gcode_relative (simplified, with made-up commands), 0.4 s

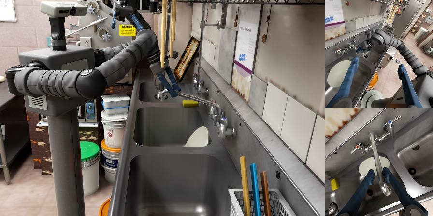R 564 88 1159, 45 26 -85, 9 -97 -24, 27. L 280 175 1409, 58 -65 -49, -68 -72 15, 124. Camera 984 -1059 1524, -36 87 -34, 92 40 3

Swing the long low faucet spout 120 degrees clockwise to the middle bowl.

T1 G91 G1 X0.3 Y44.6 Z0.8 A7.8 B5.9 C-12.6 S23.6
T2 G91 G1 X0.0 Y-0.1 Z0.0
